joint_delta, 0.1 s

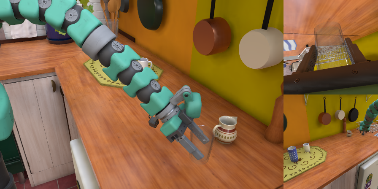R joints 75 18 -26 17 -41 2 81, 547 -616 91, 38 -66 -64, 87 50 0, 60. Torso joints 419. Camera 126 -937 528, 50 73 -48, 83 -56 0

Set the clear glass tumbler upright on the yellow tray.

R501497493502507499508490
